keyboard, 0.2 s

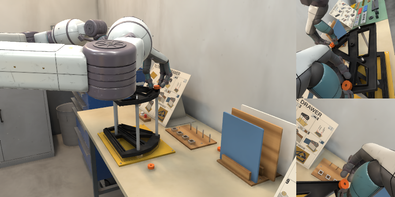R 31 267 1074, 1 100 -2, 90 0 44, 28, tips 21 34 154, 33 82 155, 9 82 155. L -162 267 1182, -1 100 0, -85 -1 53, 28, tips 22 -34 153, 34 -82 154, 9 -82 154. Base. Camera 547, 0 30 96, 100 1 0

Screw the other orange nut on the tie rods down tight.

R> q17 L> s1 q17
